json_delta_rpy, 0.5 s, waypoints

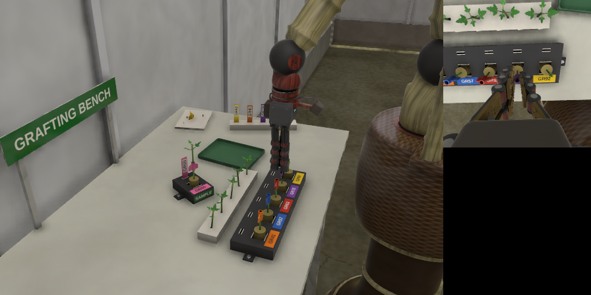R 277 388 111, 0 1 -100, 31 -95 -1, 9. Base. Camera -208 1211 669, 56 -68 -48, -77 -63 -1

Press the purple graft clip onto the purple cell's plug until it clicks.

{"arm": {"position": {"x": 0.0, "y": 0.0, "z": 6.0}, "rotation": {"roll": -0.1, "pitch": -0.2, "yaw": 0.0}, "grip": 0.05}, "base": {"forward": 0.3, "left": -0.1, "turn_left": 0.0}}
